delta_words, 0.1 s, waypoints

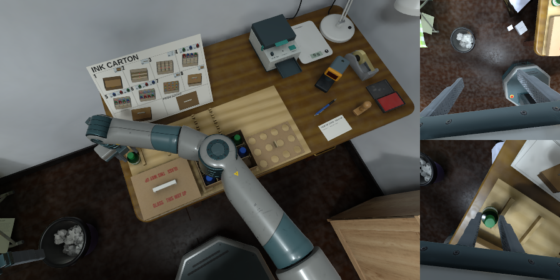R -302 917 255, 0 100 0, 71 0 70, 40. L -491 694 -106, 0 100 0, 88 0 48, 128. Base. Camera 993, 1 95 32, 100 -1 0

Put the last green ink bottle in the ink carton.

R down 2 tipaway 0 L right 0 tipaway 0 B500500500
